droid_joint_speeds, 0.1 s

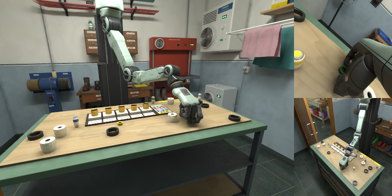R joints -24 28 74 -13 -65 21, 731 259 11, 5 0 -100, 100 8 5, 21, tips 23 28 129, 22 84 130, 8 52 90, -13 49 80. Torso joints 685. Base. Camera 1236 -121 300, -91 31 -27, 32 95 -2

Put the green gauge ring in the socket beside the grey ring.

[0.00, 0.00, 0.00, 0.00, 0.00, 0.00, 0.82, 0.000, -0.028, 0.009, -0.002, 0.012, 0.010, -0.005, 0.000, 0.021, 0.000, -0.005, 0.013, 0.000, 0.000, 0.000, 0.00]
